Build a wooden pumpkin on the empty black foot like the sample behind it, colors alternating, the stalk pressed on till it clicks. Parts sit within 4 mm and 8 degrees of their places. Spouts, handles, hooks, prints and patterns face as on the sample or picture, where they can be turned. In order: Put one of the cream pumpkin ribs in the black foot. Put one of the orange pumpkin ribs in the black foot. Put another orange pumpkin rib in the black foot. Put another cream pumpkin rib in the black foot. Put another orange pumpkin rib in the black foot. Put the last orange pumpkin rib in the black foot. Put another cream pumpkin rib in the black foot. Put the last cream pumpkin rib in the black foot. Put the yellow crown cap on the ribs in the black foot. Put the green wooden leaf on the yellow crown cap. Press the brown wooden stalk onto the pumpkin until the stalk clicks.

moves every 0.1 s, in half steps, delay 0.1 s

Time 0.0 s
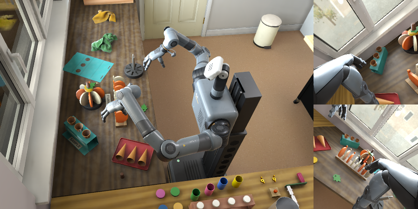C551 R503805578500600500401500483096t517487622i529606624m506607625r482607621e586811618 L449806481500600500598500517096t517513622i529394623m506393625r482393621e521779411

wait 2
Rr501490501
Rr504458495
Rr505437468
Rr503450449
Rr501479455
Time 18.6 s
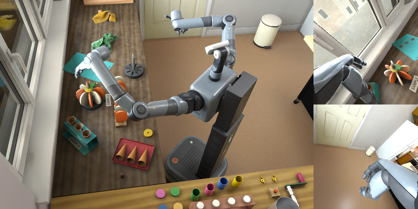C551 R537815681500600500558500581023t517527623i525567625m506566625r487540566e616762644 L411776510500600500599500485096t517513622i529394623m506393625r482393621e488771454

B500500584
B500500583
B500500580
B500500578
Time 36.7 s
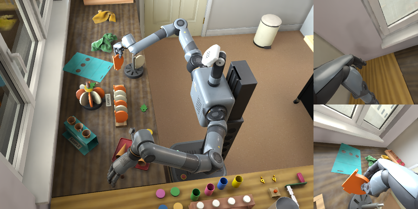C551 R442823629499600501430499571004t516537623i524557625m506557624r487542557e550768636 L470776382500600500582500558096t517513622i529394623m506393625r482393621e568771394

R541504600501462502500
R553514589501462502500
R566526579501464502500e581516509
R571538569500464500500e574522506
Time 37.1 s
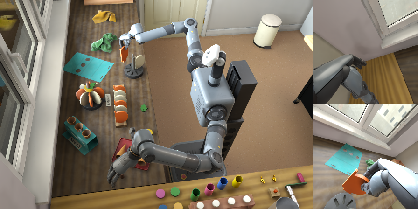C551 R455826652499600500411499546004t516537623i524557625m506557624r487542557e568770639 L470776382500600500582500558096t517513622i529394623m506393625r482393621e568771394

R567546559500464500500e559516501
R554554544502468499500
R534558524502476499500
R514552508500484500500
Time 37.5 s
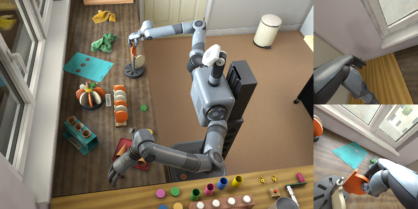C551 R467838661500600500403500523004t516537623i524557625m506557624r487542557e577772639 L470776382500600500582500558096t517513622i529394623m506393625r482393621e568771394

R504536500500492500500
R501518497
hold
hold
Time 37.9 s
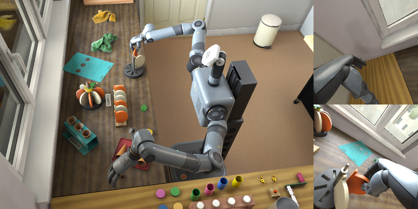C551 R467843661500600500402500520004t516537623i524557625m506557624r487542557e576772639 L470776382500600500582500558096t517513622i529394623m506393625r482393621e568771394

hold
Rt507534483m500482490r500501500
R499502498
R500504496
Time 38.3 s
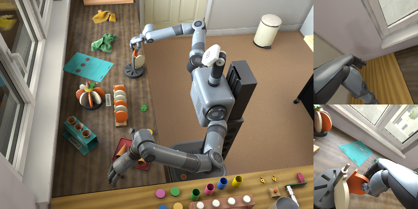C551 R467844661500600500402500520004t516537623i524557625m506557624r486543557e576772639 L470776382500600500582500558096t517513622i529394623m506393625r482393621e568771394

R501506494
R501506494499502503500
R500506493
R502508492
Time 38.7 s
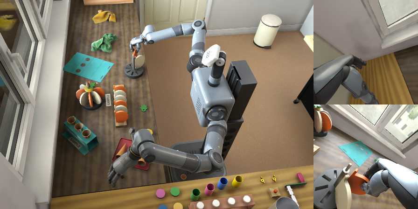C551 R467845660499600500402499521004t516537623i524557625m506557624r486543557e576772639 L470776382500600500582500558096t517513622i529394623m506393625r482393621e568771394

R500508493500502500500
R500510496
R501510497
R502510499
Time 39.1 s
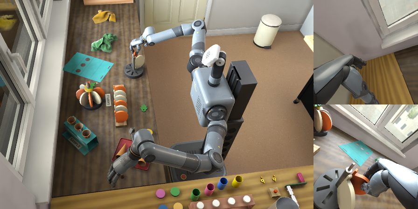C551 R467847659499600500402499521004t516537623i524557625m506557624r486543557e576772639 L470776382500600500582500558096t517513622i529394623m506393625r482393621e568771394

R501510502
R501510502
R500510500
R500510500
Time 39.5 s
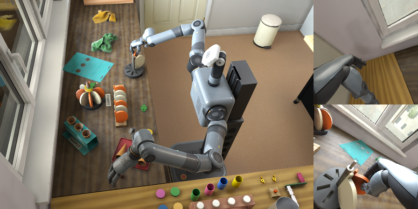C551 R467849659499600500402499521004t516537623i524557625m506557624r486543557e575771639 L470776382500600500582500558096t517513622i529394623m506393625r482393621e568771394

R500510500
R500510500
hold
R502506499
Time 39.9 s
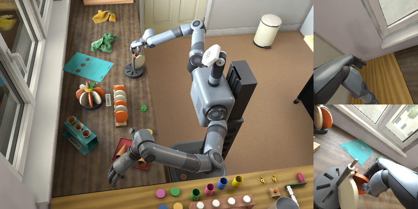C551 R467851659498600500402498521004t516537623i524557625m506557624r486543557e575771639 L470776382500600500582500558096t517513622i529394623m506393625r482393621e568771394

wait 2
R500506500500500500500t503518493i499489496m500491496
R500504500t499500500i500499500m500499500
Rt500499500i500501500m500501500
Rt500499500i500502500m500502500
Rt501499500i500502500m500502500
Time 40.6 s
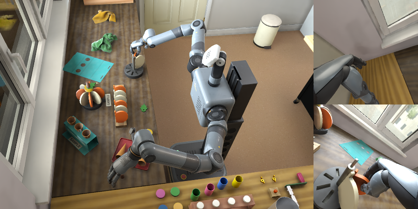C551 R467851659498600500402498521008t516534624i525559625m506559625r486543557e575771639 L470776382500600500582500558096t517513622i529394623m506393625r482393621e568771394

Rt500498500i500503500m500503500
Rt501494500i501506500m500506500r500499504
Rm500505500r500499505
Rt500497500r500499505
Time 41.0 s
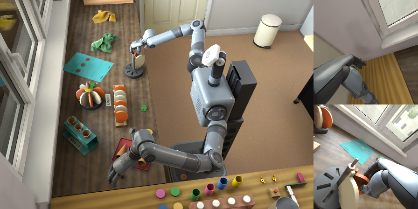C551 R467851659498600500402498521017t517530624i525563625m506563625r487542559e575771639 L470776382500600500582500558096t517513622i529394623m506393625r482393621e568771394

R500492500r500499505
R500478500r500499504
R502454499r500499503e519508500
R502430499r500499502
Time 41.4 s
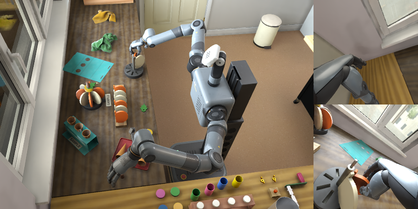C551 R467848659498600500402498521020t516528624i525566625m506565625r487541565e577772639 L470776382500600500582500558096t517513622i529394623m506393625r482393621e568771394

R502410499
R501404494500498500500
R499420472500488500500
R496446448502478499500
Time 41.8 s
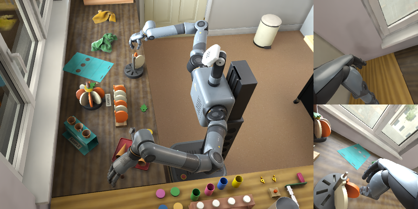C551 R467829658498600500402498520020t516528624i525566625m506565625r487540566e581772638 L470776382500600500582500558096t517513622i529394623m506393625r482393621e568771394

R492474423502470499500e497508502
R490498400499462498500e492506503
R491510390499456498500e488504503
R492512389500456500500e480500503
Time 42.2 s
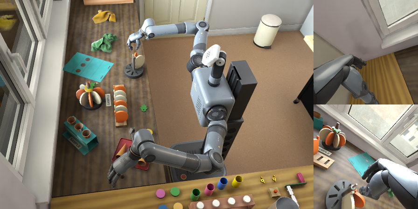C551 R465824639499600500400499494020t516528624i525566625m506565625r487540566e579773639 L470776382500600500582500558096t517513622i529394623m506393625r482393621e568771394

R490510389500456500500e472498504
R490512389499456498500
R490510389500456500500
R490510389500456500500
